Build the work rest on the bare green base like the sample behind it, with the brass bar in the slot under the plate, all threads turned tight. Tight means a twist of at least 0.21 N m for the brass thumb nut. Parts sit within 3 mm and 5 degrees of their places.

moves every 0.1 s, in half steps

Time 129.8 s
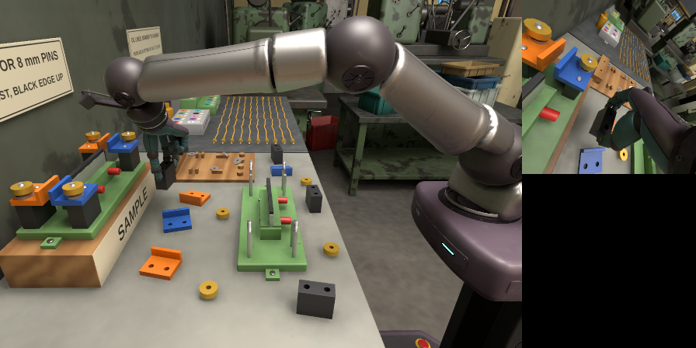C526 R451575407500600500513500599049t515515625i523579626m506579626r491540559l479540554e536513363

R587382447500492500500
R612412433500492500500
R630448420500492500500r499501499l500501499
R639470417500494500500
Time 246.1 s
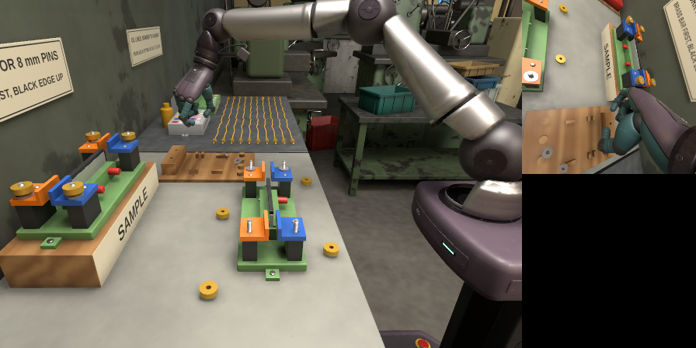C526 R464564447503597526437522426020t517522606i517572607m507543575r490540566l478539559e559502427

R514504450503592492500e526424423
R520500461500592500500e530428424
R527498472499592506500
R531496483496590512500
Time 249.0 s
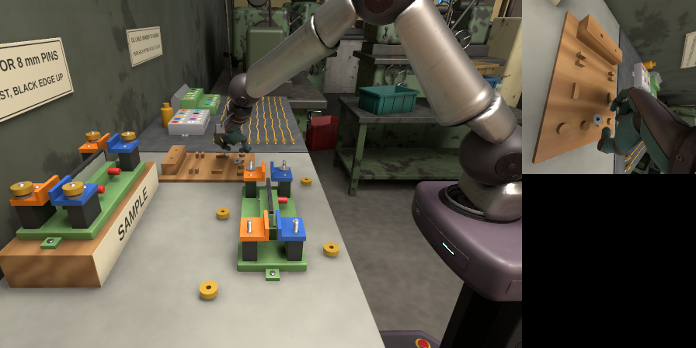C526 R486592466534588533418511556020t517522606i517572607m507543575r490540566l478539559e551492390

R506538513
hold
hold
hold
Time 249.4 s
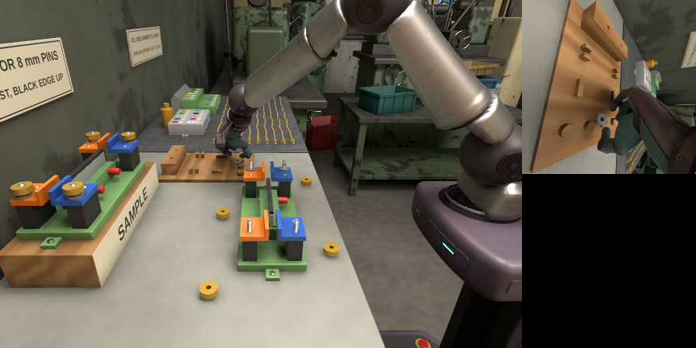C526 R487596467535587535418510556020t517522606i517572607m507543575r490540566l478539559e548495388

R502500500
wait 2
R502512500502502498500
R504524499507502497500
R502528498
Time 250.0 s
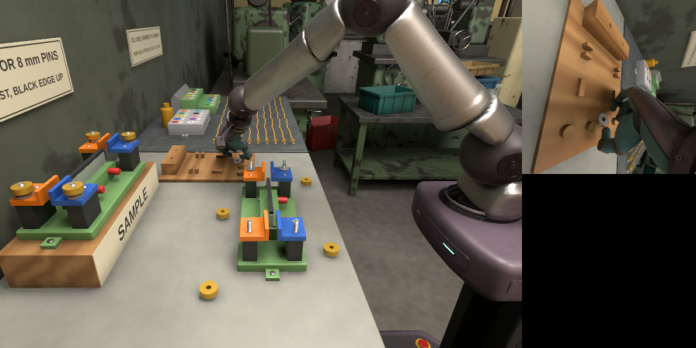C526 R487597467536586536419510557020t517522606i517572607m507543575r490540566l478539559e546497388

R502526498
hold
hold
hold
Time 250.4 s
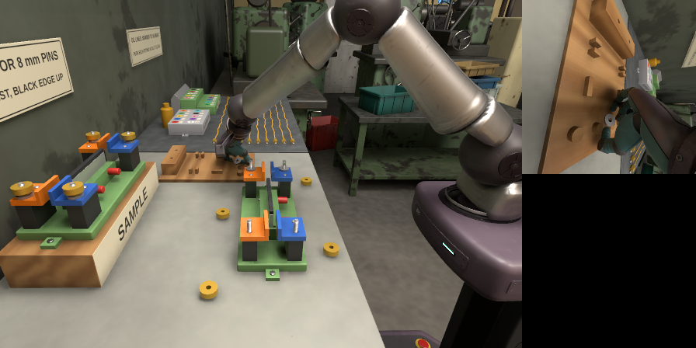C526 R487600467537585537419510558020t517522606i517572607m507543575r490540566l478539559e544499386

hold
Ri499500501
Rt500505500i500495501
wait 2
Ri501495500
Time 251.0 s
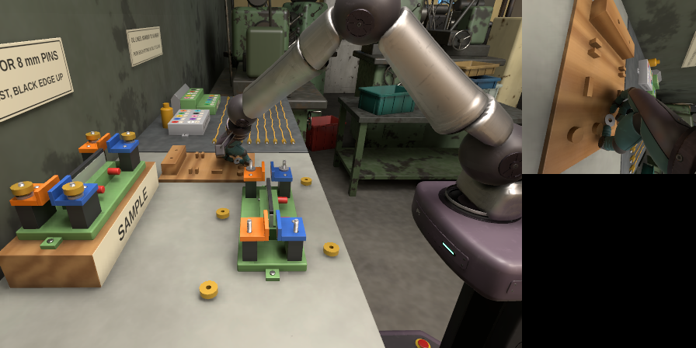C526 R487600467537585537419510557014t517526607i517567608m507543575r490540566l478539559e544499386

Rt500501500i500495500
Rt501502500i501495500
Rt501503500i501495500
Rt500504500i500499500
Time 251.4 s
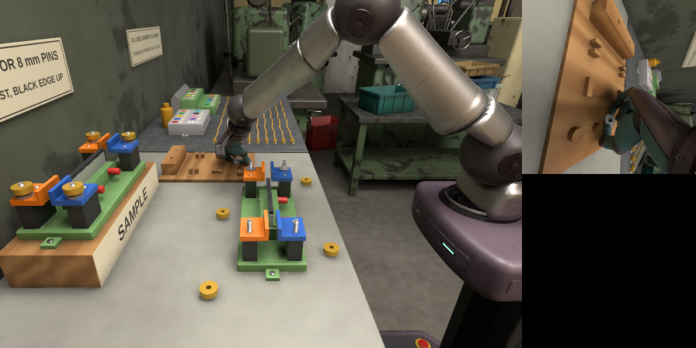C526 R487600467537585537419510557010t518528607i518563608m507543575r490540566l478539559e544499386

Rt499500499i500498499m500500499
Rt500502498i501496498m500500497r500500497l501500498
R502498500i501497498
R502476498498496500500i500497499m500500497r500500497l501500497
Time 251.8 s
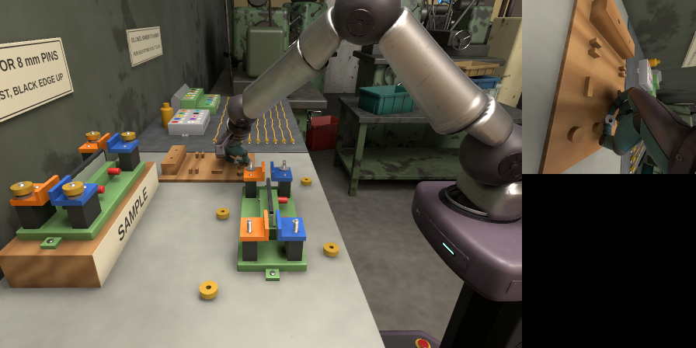C526 R487601467537585537419510557008t517529606i518562607m507543572r490540564l479539558e544499386

R503452494494490497500t500501500m500500497r500500497
R506426473483472495500m500500497l500501498
R511412445471454489500r500501498
R514416411463436488500
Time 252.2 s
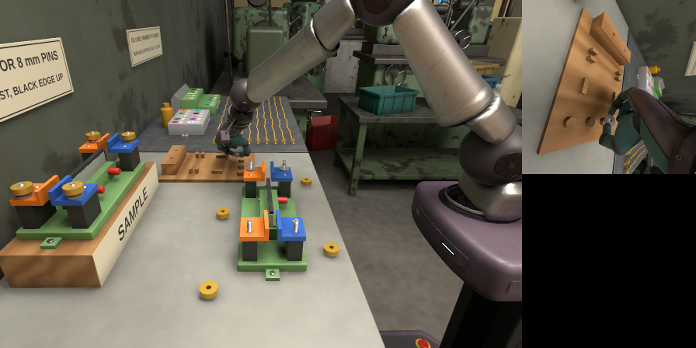C526 R487592463535587535413516546008t518529607i518562608m507543569r490540561l479540555e553490392

R516430385459424487500
R518444361457418489500
R519454343459414491500t500502499m500501499l500500499
R521460331461414492500i501496499m500501498r500501499
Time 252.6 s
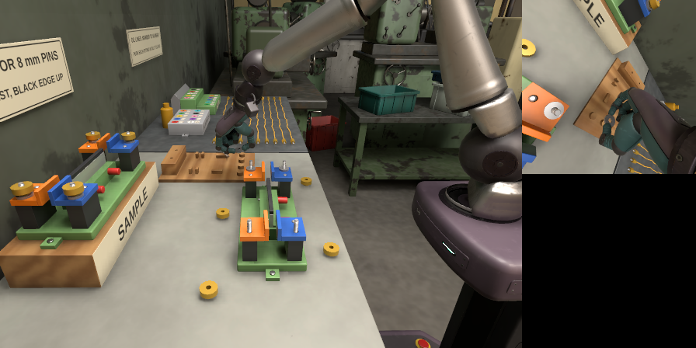C526 R490583443527592528404528501008t518529607i518562608m507544568r490541561l479540555e572480403

R524466326460412494500t500504498i501495498r500501498l500500498
R524468324462412494500m500500498
R524470324464412496500m500500498r500501498l500501498
R524470324466412499500
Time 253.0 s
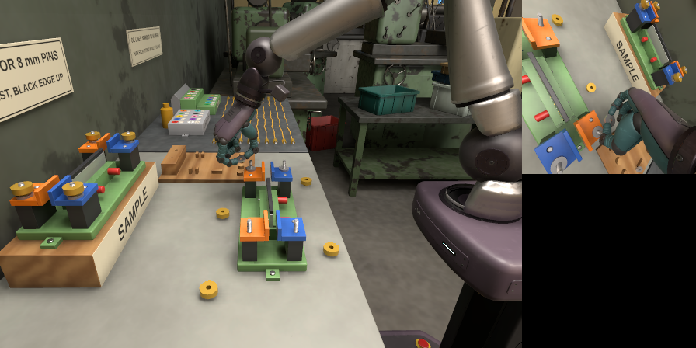C526 R492578415519596521417527451008t518530607i518562608m507544566r490542559l478541553e580478407

R524470324467410501500
R526470326469410501500
R525472328471410503500
R524478338473408506500
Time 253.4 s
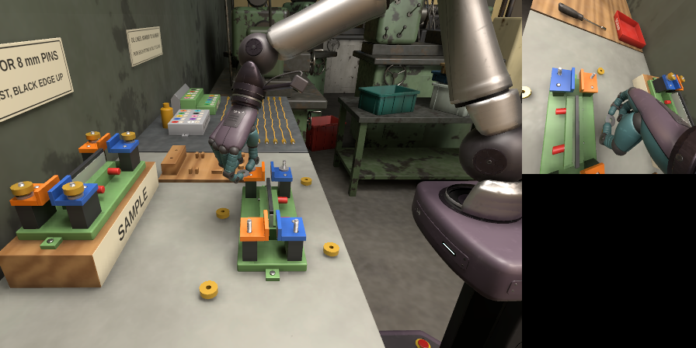C526 R495573386510599512451515414008t518530607i518562608m507544565r490543558l478541552e580479410

R521488354474410508500
R520504376478418509500
R518522398485430508500
R513534431489450506500
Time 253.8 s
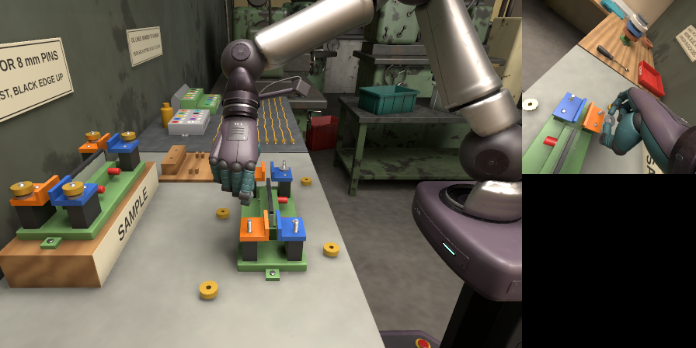C526 R498573365502600503495503400008t518530607i518562608m507544565r490543558l478541552e571484413

R508538463493470503500
R504530486496484501500t500502499i501496499
Rt499501499m500500501r500499501l501499501
R502506498m500500502l501499502
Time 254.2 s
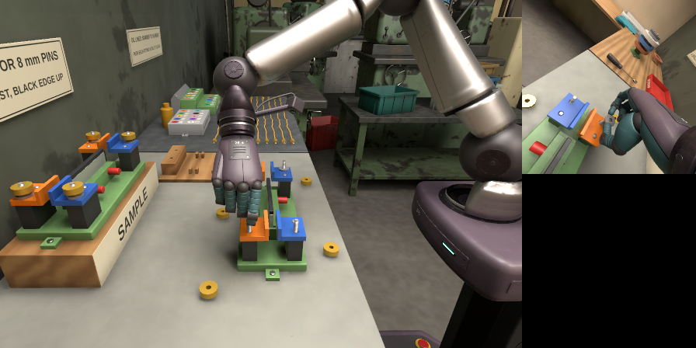C526 R498578360500600500509500400008t518530607i518562608m507544565r490542558l478541552e566488415

Rr500499502
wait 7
R502498502
hold
hold
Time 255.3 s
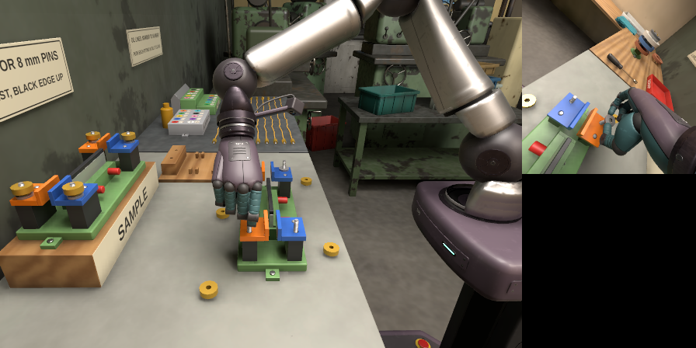C526 R498578360500600500509500400008t517530607i519562608m507544567r490541560l479540554e566489415

R504502503
R506506503
R508508503t501502499m500500501l500500501
R506506501
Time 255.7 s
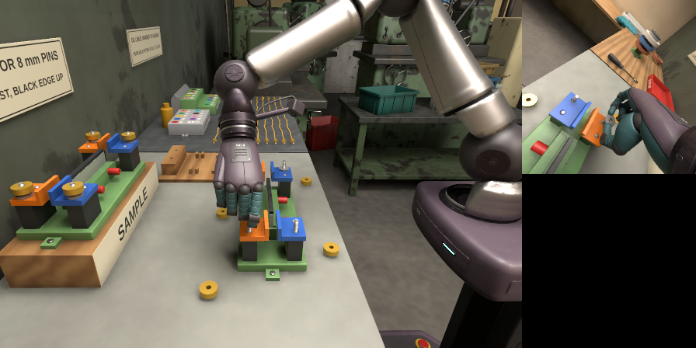C526 R499579360500600500509500400008t518530607i519562608m507544567r490542560l479540555e566489416

R504506501
R502506500
R502508500
R502508500
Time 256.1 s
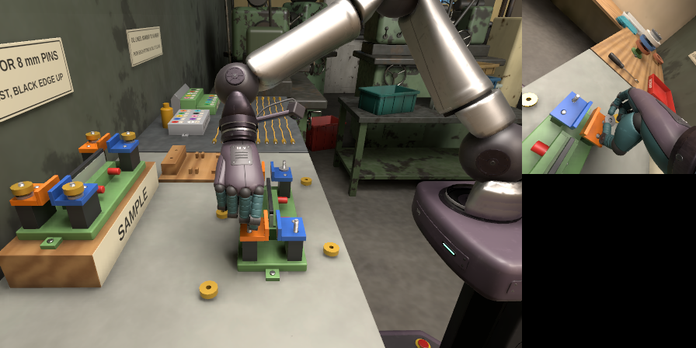C526 R499580360500600500510500400008t518530607i519562608m507544568r490541560l479540555e566489416

R502508500
R502506500
R502504500
hold
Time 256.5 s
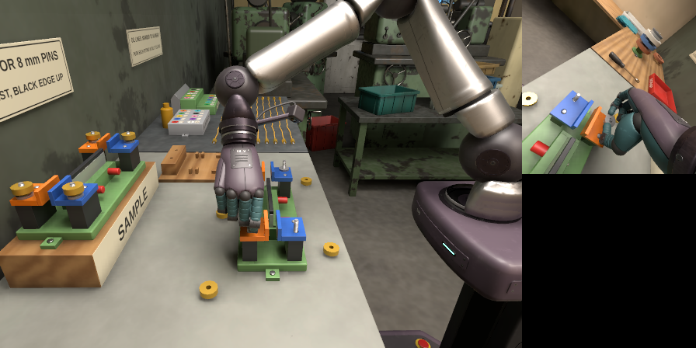C526 R499582360500600500509500400008t518530607i519561608m507544568r490541560l479540555e565489416

hold
hold
R502506500
R502514500
R502520500
